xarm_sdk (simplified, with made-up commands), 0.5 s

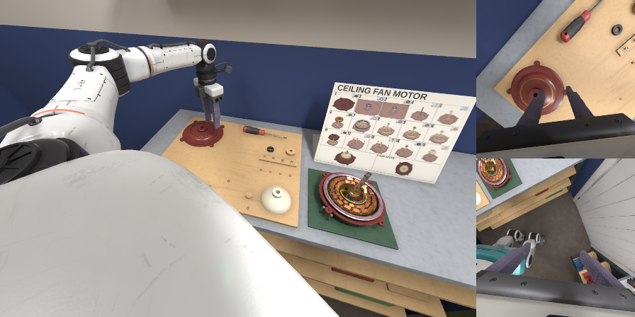R 272 -380 430, 0 0 -100, 0 -100 0, 128. L 449 605 104, 0 -1 -100, -3 -100 1, 55. Base. Head 49 46. Camera 123 61 527, 45 53 -72, 76 -65 0
right.set_servo_cartesian([272.1, -379.6, 429.7, -179.9, -0.1, 0.1])
right.set_gripper_position(850)
left.set_servo_cartesian([449.4, 604.8, 104.4, 179.7, 0.0, -1.7])
left.set_gripper_position(367)
base.move(0.0, 0.0, 0.0)
head.move(49.3, 45.9)

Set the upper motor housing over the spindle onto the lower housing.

right.set_servo_cartesian([272.1, -379.4, 429.9, -180.0, 0.0, 0.1])
left.set_servo_cartesian([432.7, 670.6, 80.8, 180.1, -0.1, -1.6])
head.move(49.1, 45.9)
